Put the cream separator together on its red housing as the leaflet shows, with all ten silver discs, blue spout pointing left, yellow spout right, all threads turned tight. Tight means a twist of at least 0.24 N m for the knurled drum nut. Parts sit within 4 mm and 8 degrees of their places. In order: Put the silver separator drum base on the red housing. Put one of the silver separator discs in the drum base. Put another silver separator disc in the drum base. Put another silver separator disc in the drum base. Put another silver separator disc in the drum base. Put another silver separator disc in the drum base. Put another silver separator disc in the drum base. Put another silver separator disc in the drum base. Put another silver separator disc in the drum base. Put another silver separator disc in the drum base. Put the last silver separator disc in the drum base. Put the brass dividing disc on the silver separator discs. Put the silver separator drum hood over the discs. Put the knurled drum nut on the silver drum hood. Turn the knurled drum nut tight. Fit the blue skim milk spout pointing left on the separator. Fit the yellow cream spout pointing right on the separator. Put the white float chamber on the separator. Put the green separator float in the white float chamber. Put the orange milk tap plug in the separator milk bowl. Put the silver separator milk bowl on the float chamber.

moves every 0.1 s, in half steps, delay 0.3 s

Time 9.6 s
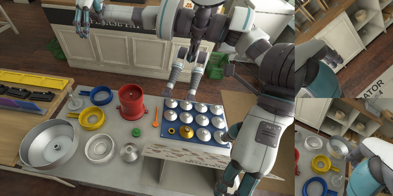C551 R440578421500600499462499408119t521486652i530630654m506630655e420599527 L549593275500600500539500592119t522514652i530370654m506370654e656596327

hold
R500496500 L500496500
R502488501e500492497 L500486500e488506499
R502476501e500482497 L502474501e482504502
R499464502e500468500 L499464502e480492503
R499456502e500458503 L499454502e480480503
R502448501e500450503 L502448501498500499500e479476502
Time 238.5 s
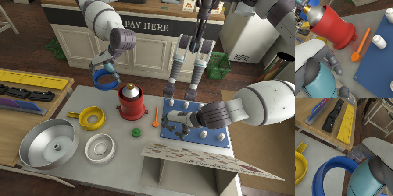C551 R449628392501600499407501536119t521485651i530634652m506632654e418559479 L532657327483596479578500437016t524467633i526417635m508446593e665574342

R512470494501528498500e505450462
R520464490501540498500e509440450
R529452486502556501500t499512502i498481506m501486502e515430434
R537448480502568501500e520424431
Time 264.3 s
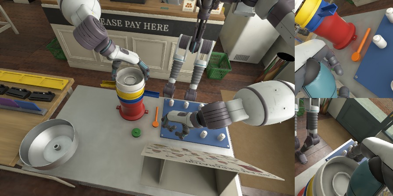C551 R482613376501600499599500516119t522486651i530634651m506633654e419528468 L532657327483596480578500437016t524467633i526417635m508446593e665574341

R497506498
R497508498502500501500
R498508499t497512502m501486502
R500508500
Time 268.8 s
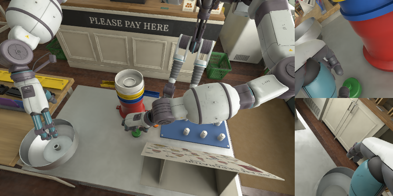C551 R404628323502600500523500403119t521474645i530642646m506642648e424535450 L489667336499600500599501484016t524467633i526417635m508446593e623580339

R459546471498528503500
R477548481499518502500
R491542491499510502500
R498526499
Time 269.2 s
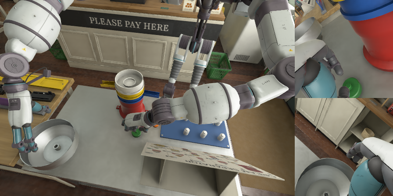C551 R395635317502600500503500400119t521474645i530642646m506642648e428539441 L489667336499600500599501484016t524467633i526417635m508446593e623580339

R500508500
hold
hold
R500502500 L501514498
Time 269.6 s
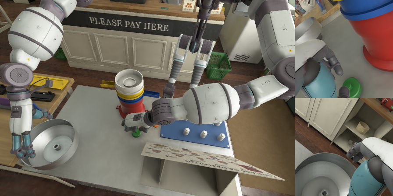C551 R393641316501600499498499400119t521474645i530642646m506642648e429542439 L489667336499600500599501484016t524467633i526417635m508446593e623580339

L501528498
L500532500e495512504
L500524500
L500518500
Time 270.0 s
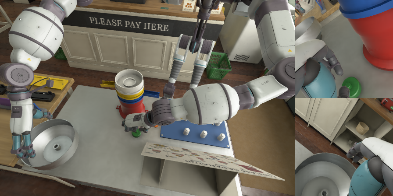C551 R394641316501600499498499400119t521474645i530642646m506642648e429542439 L489670335499600500599501484016t524467633i526417635m508446593e622582340

L499514502
L499508502
hold
hold
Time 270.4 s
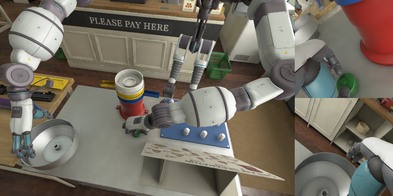C551 R394641316501600499498499400119t521474645i530642646m506642648e428542439 L489674336499600500599501484016t524467633i526417635m508446593e621584340

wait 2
Lt500497500i500503500
Lt500495500i500504500
Li500504500
Li501505500
hold
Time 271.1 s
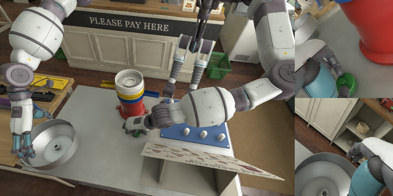C551 R394641316501600499498499400119t521474645i530642646m506642648e429542439 L489675336499600500599501484011t524464633i526420635m508446593e621584341

Lt500499500i501505500
Lt500498500i500504500
Lt500498500i500504500
Lt500496500i500504500
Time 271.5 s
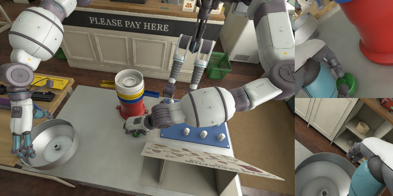C551 R394641316501600499498499400119t521474645i530642646m506642648e429542439 L489675336499600500599501484007t524462633i527424635m508446593e621584341

Lt500496500i501505500
Lt500501500i500500501
Lt500498498i500502498m500500499
Lt501494497i501505497m500501496
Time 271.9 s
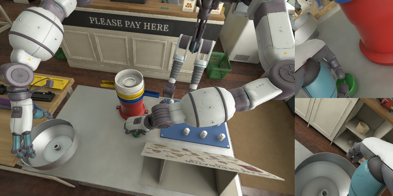C551 R394641316501600499498499400119t521474645i530642646m506642648e429542439 L489675336499600500599501484002t524459634i527429636m508446593e621584340

Lt501492496i501507496
Lt501493497m500500496
Lt501492498i502508497m500500496
Lt501492498m500500496
Lm500500496
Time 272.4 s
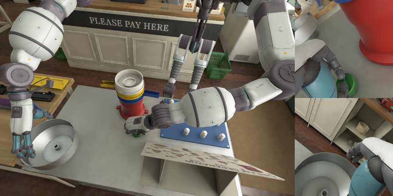C551 R394641316501600499498499400119t521474645i530642646m506642648e429542439 L489675336499600500599501484000t524458632i527430635m508446590e621584341

Lm501500496
Rm500499500
Rt500503502i497497503m500480502 Lm500500496
Rt501508505i495493505m500438488
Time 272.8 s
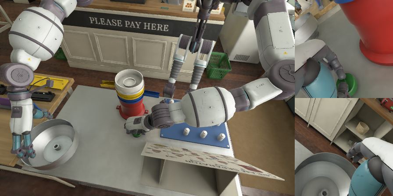C551 R394641316501600499498499400119t521474645i530642646m506642648e429542439 L489675336499600500599501484000t525458633i528430636m508446584e621584340

Rt500510506i493489505m502422460
Rt500509505i495490504m503445450 Li500508496m500498498
Rm502477465
Rm501494486
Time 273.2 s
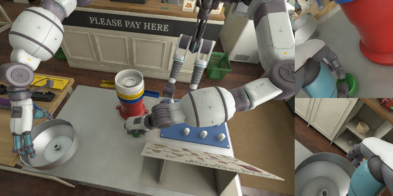C551 R394641316501600499498499400116t521479648i526637650m505594642e429542439 L489675336499600500599501484000t524458633i528430636m509446580e621584340

Rm500497492
hold
Rt500508501i500497501 L500494500
Rt500511502i499494502 L500482500
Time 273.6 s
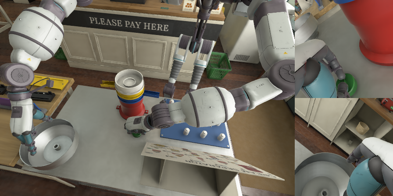C551 R394641316501600499498499400085t521486652i522629653m508555596e429542439 L489675336499600500599501484001t524458633i527430636m509444578e621584340

Rt500512501i500491502 L500460500
Rt500511500i500490501 L499438504500502500500e508464489
Rt500510500i500491500 L499418509500506500500e508454486
Rt500510500i500494499 L496404512500510500500e506450485
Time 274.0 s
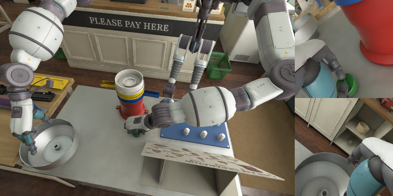C551 R394641316501600499498499400070t521497654i521622655m508554593e429542439 L489671336499600500599501484001t524458633i527430636m509444578e622582340

Rt500509499i500494499 L498400516501512498500e506450485
Rt501509492i500492499 L494396518501512498500e502448487
Rt502510485i500491495 L493394517501510498500e501448488
Rt502508485i501490490 L494394518501510498500e500448490
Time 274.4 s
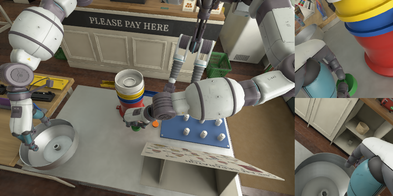C551 R394641316501600499498499400052t522510653i522611655m508554593e429542439 L488651338499600499598501478001t524458633i527430636m509444578e624571336

Rt501505489i502491485 L496394519503510500500e501450491
Rt500506494i502492486 L496394517503510500500e497450493
Ri501498494 L496396519501510498500e495450494
Rt500506497i499500504m500500499 L494396523500512500500e491450496
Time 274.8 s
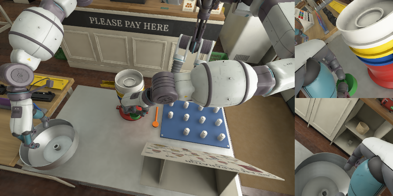C551 R394641316501600499498499400033t524522637i523596644m508554593e429542439 L487629342499600500596501471001t524458633i527430636m509444578e625560334

Rt500498500i500500499m501500500 L490408535501512498500e487456498
Rt501500500i501496496m500500501 L488422548501510498500e481462499
Ri501497495m500500501 L485450566501510498500e478474499
Rt500502500i501497499 L479478581500510500500e472486502
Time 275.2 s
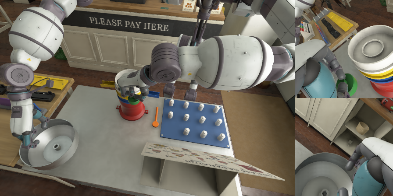C551 R394641316501600499498499400026t524528633i523594640m508554592e429542439 L487609346499600500593501464001t524458633i527430636m509444578e623550333

Rt500506499i501497499m500500498 L478506590500508500500e468498504
Rt500501500i500499500m500501500 L478526590503510500500e465508504
Rm500500501 L483538572503508500500
Rm500500501 L491548540500506500500
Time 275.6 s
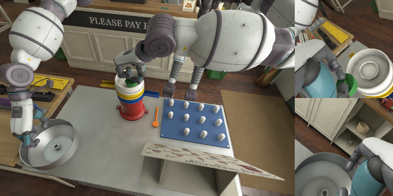C551 R394641316501600499498499400022t524529633i525589635m508554593e429542439 L483601364499600499590500457001t524458633i527430636m509444578e617546334

L497548515
L500542503502502501500
L500528500
hold
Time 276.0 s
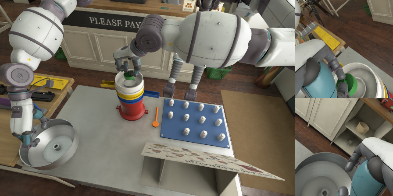C551 R393641316501600499498499400023t524528633i525589635m508554593e429542439 L480609374500600500588500453001t524458633i527430636m509444578e613550334

L500502500
hold
hold
L502502501499500502500
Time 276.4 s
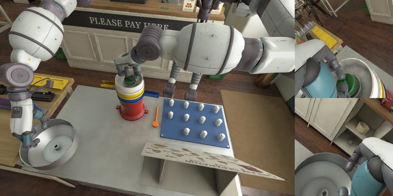C551 R394641316501600499498499400023t524528633i525589635m508554593e429542439 L480614374499600500588501452001t524458633i527430636m509444578e613553335

L502504501497500505500
L500508503497500505500
L502508501
L500510500
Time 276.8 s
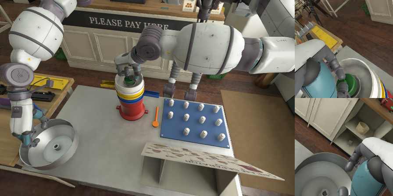C551 R394641316501600499498499400023t524528633i525589635m508554593e429542439 L481615375498600499588502452001t524458633i527430636m509444578e614554335

L500510500
L500510500e500498500
L500508500
L500504500
